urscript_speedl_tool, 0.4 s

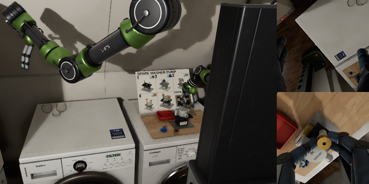R 338 638 1278, 5 100 -2, 89 -6 -46, 18, tips 0 -18 145, 12 17 146, -12 18 147. L -464 305 1035, -3 99 10, 45 -7 89, 126, tips 0 75 145, 12 -74 147, -12 -74 147. Base. Camera 772, 1 40 92, 100 -3 0

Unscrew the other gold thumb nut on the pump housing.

speedl(in_tool([-0.008, -0.001, 0.001, -0.01, 0.11, -2.00]), a=5) # right
rq_move(250) # right
set_thumb([0.000, 0.006, -0.004]) # right
set_index([0.000, -0.008, -0.002]) # right
set_middle([0.000, -0.005, -0.002]) # right
speedl(in_tool([0.000, 0.000, 0.000, 0.00, 0.00, 0.00]), a=5) # left
rq_move(0) # left
set_thumb([0.000, 0.000, 0.000]) # left
set_index([0.000, 0.000, 0.000]) # left
set_middle([0.000, 0.000, 0.000]) # left
set_base([0.000, 0.000, 0.000])
